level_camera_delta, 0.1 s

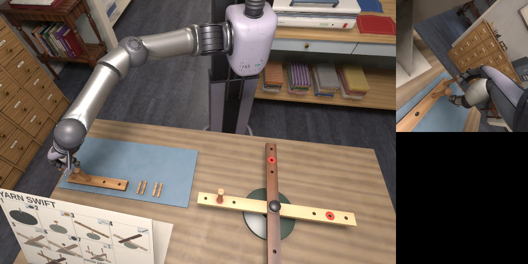R -437 600 294, 0 100 0, -100 0 8, 33, tips 13 17 105, 20 62 105, 6 63 106, -9 34 55. Base. Camera 756, -4 83 56, 100 5 0

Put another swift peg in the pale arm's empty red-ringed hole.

R499507500500500500500t500500500i500501500m500500499r500500500 B500500500
